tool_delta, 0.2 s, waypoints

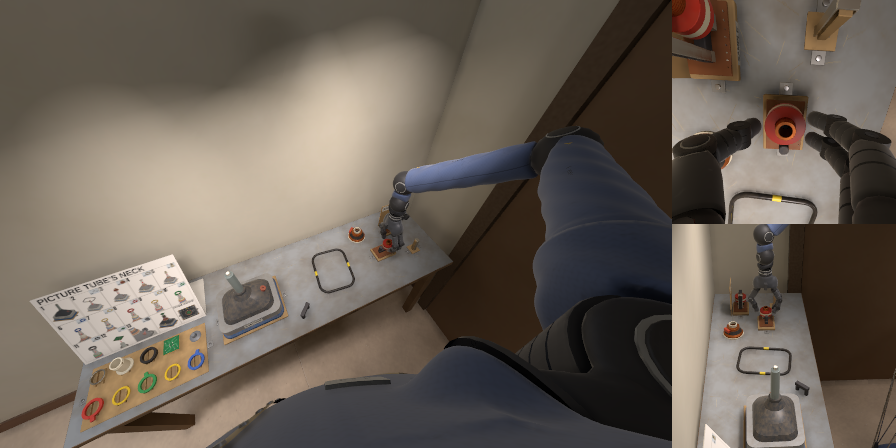R 258 893 670, 1 100 0, 42 -1 -91, 60, tips 0 -42 176, 15 40 178, -15 40 178. Base. Camera 971, 0 75 66, 100 0 0

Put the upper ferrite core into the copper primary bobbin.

R493502466500500498501t500500500i500500500m500500500
